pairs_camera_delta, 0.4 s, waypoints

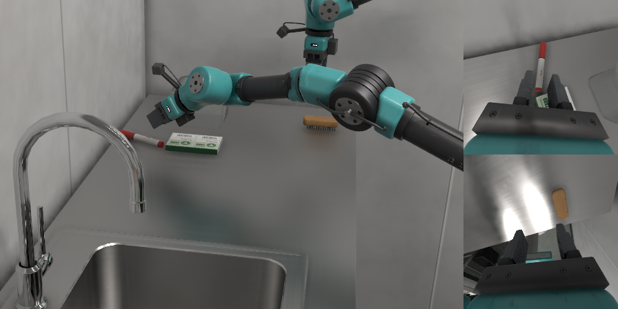R 217 -210 1990, -3 92 40, 31 -37 88, 52. L -182 -91 1926, -67 37 64, 55 -32 77, 29. Camera 779, 3 -91 -40

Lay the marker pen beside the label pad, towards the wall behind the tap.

R: position x=+0 y=+0 z=+0 | L: position x=+50 y=-17 z=-75 rotation rx=-3.6 ry=+4.2 rz=-3.7
